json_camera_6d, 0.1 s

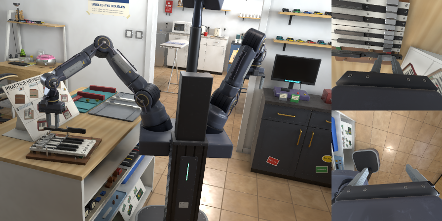R 518 -145 1724, -8 93 35, 100 5 8, 110. L -551 72 1388, -7 93 35, -99 -10 5, 27. Base. Camera 1544, 8 -93 -35
{"right": {"position": [0.518, -0.145, 1.724], "rotation": [-0.057, -0.357, 0.932, 0.995, 0.050, 0.081], "gripper": 0.110}, "left": {"position": [-0.551, 0.072, 1.388], "rotation": [-0.082, 0.346, -0.935, -0.994, -0.095, 0.052], "gripper": 0.027}, "base": [0.000, 0.000, 0.000]}

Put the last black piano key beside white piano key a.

{"right": {"position": [0.518, -0.145, 1.723], "rotation": [-0.058, -0.356, 0.933, 0.995, 0.051, 0.081], "gripper": 0.110}, "left": {"position": [-0.551, 0.079, 1.391], "rotation": [-0.086, 0.346, -0.934, -0.994, -0.096, 0.056], "gripper": 0.000}, "base": [0.000, 0.000, 0.000]}
